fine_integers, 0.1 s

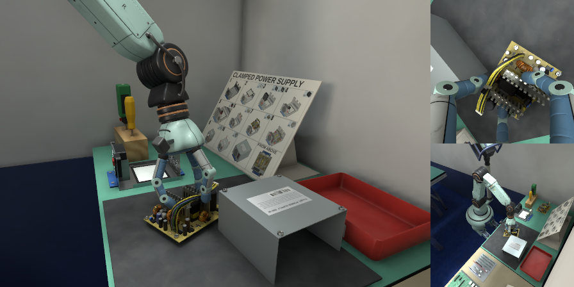R 409 -58 61, 13 -29 -95, -40 86 -32, 62, tips 0 -33 146, 37 21 146, -36 21 147. Base. Camera 247 -522 330, 39 87 -31, 91 -41 1
40852,-5842,6141,-6510,29712,-4862,6189,0,-3302,14577,3653,2150,14648,-3555,2128,14659,0,0,0

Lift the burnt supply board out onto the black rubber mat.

40790,-5886,5618,-6514,29764,-4732,4674,0,-2307,14280,1350,1222,13949,-1209,1180,13989,3,10,2
